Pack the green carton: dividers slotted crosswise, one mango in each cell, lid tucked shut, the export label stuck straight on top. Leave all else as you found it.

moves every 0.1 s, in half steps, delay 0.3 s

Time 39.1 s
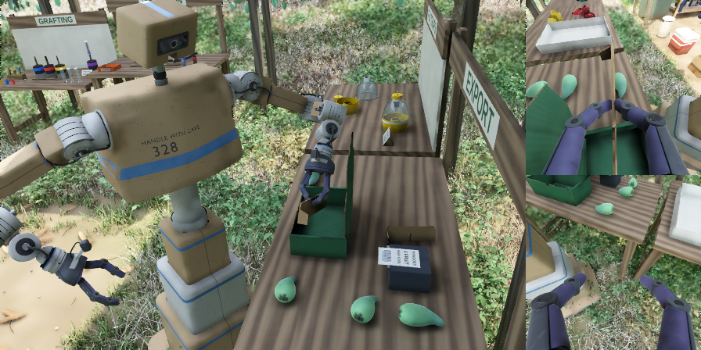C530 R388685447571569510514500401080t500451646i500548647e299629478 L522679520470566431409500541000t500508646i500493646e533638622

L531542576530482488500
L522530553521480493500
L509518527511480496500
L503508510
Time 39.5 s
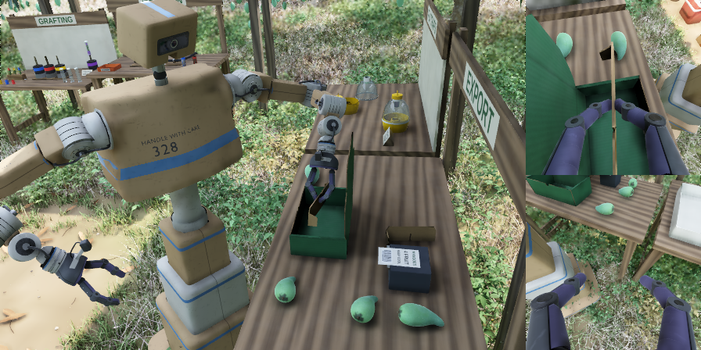C530 R388685447571569510514500401080t500451646i500548647e299629478 L529690539480582447406500535000t500508646i500493646e533629629

L499502504501494498500
hold
hold
L498514499501498498500
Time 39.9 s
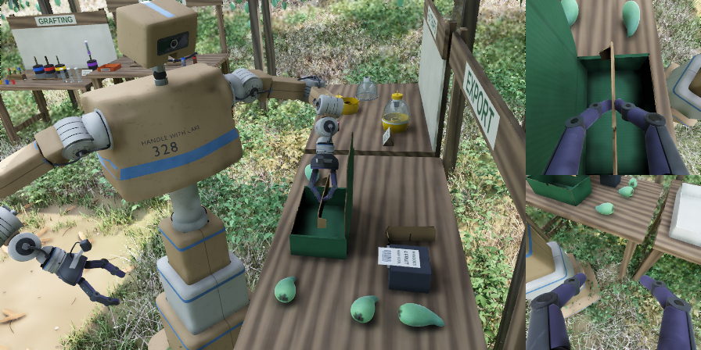C530 R388685447571570510514500401080t500451646i500548647e299629478 L532694544488587452403500525000t500508646i500493646e532629631

L500532497501496496500
L500544497
L499550502
L499550502501500498500
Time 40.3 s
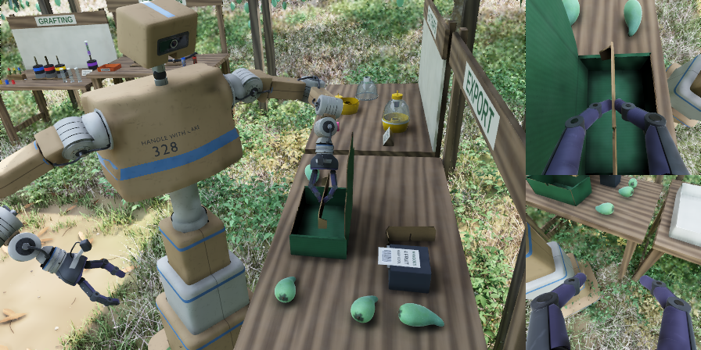C530 R388685447571570510514500401080t500451646i500548647e299629478 L532696544489587452403501523000t500508646i500493646e532631630

L499548502
L499546502
L500544503
L499542504
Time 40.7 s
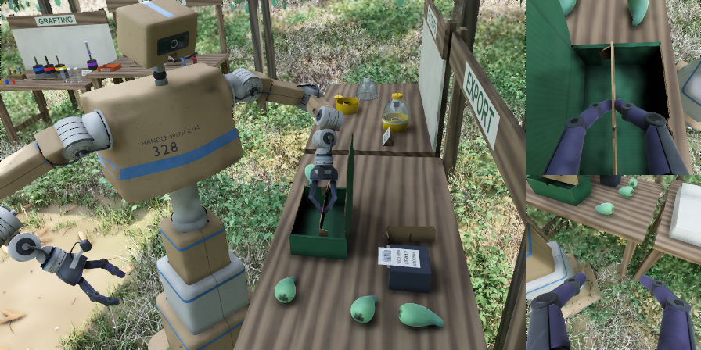C530 R388685447571570510514500401080t500451646i500548647e299629478 L532706544491587452403502522000t500508646i500493646e529638629

L499536502
L499520502
hold
L499498502
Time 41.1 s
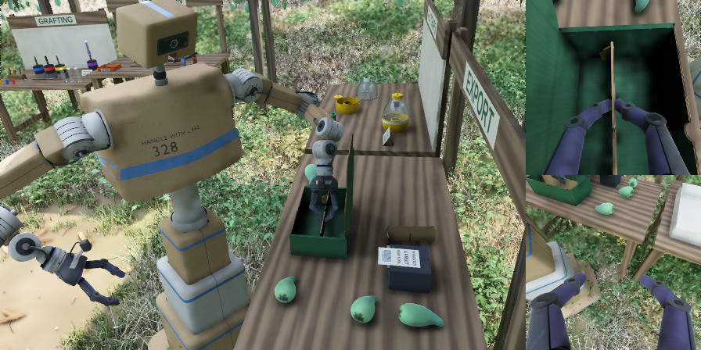C530 R388685447571570510514500401080t500451646i500548647e299629478 L532716544491587452403502522000t500508646i500493646e526644628

hold
Lt500494497i500509496
Lt500498499i500503499
Lt500501500i500499500
Lt500503500i500497500
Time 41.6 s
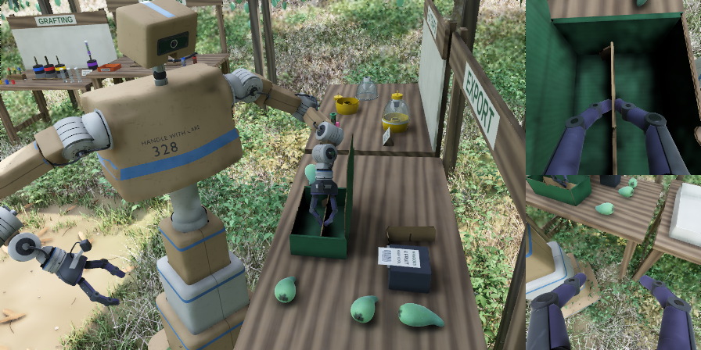C530 R388685447571570510514500401080t500451646i500548647e299629478 L532718544491587452403502522000t500508646i500493646e525644628

Lt500505500i500495500
Lt500507500i500492500
Lt500504500i500494500
Li500497500
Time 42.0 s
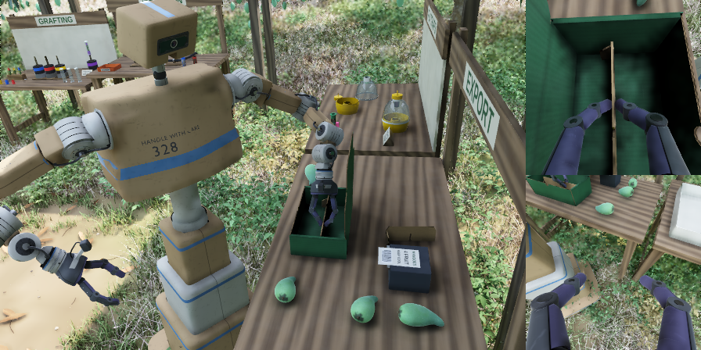C530 R388685447571570510514500401080t500451646i500548647e299629478 L532718544491587452403502522004t500511646i500490647e525644628

hold
hold
L499470502t500505500i500495500
L497444500499502502500
L491434485493510502500
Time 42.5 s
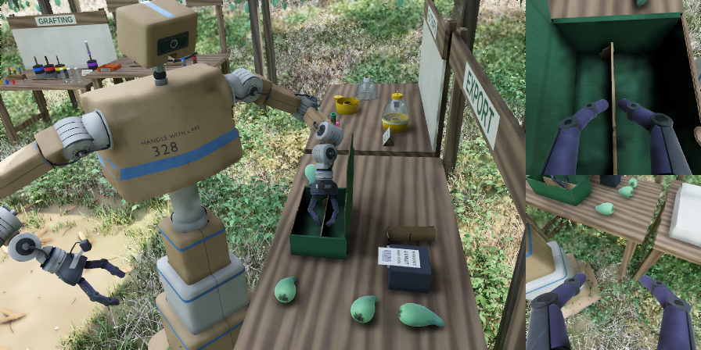C530 R388685447571570510514500401080t500451646i500548647e299629478 L532718544491587452403502522014t500515646i500485647e525644628

L481438467488518503500
L468440441486520504500
L458440421488520506500
L456440411489520504500e528522420
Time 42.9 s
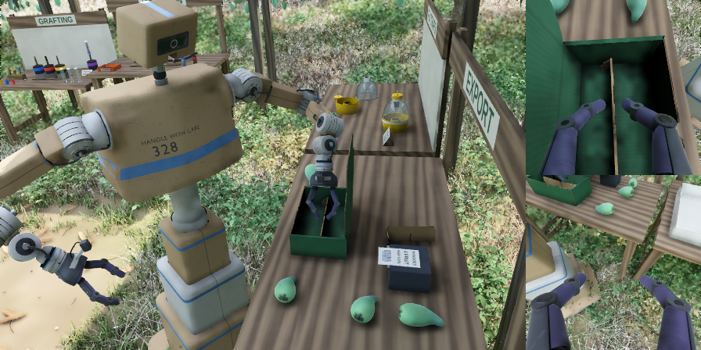C530 R388685447571570510514500401080t500451646i500548647e299629478 L530706540487585449404502528023t500520646i500480647e529640628

L458440408492520504500e536504413
L464438410493518505500e539486406
L471434411495516503500e538474400
L481426411496518502500e535460395
